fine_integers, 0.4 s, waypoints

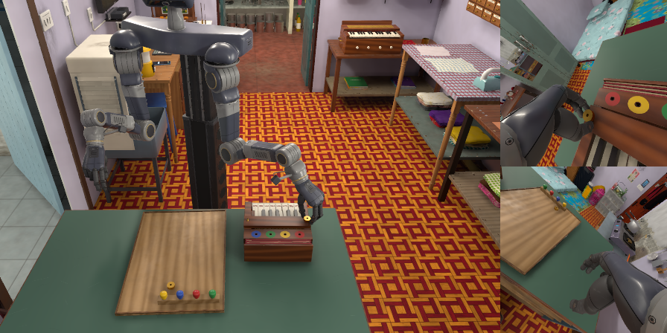R 439 -118 998, 0 0 -100, 86 50 0, 64, tips 15 7 125, 24 86 125, 6 86 125, -10 40 66, -22 39 59. L 266 624 937, -1 0 -100, -32 -95 0, 18, tips 17 -30 124, 23 -67 127, 6 -58 123, -10 -43 56, -22 -42 51. Base. Camera 1336 858 1890, -76 -32 -56, -39 92 0
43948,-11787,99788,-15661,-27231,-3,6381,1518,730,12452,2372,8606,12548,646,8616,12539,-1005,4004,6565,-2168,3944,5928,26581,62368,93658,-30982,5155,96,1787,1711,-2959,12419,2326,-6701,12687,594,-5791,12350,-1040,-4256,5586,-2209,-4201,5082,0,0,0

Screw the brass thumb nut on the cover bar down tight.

43962,-11780,99774,-15659,-27228,-6,6405,1516,759,12453,2375,8599,12549,642,8634,12541,-1011,4000,6535,-2145,3945,5931,27023,62138,93472,-31030,5038,-83,305,1714,-3072,12415,2326,-6612,12689,594,-5790,12249,-1066,-4278,5549,-2158,-4166,5087,0,-4,5
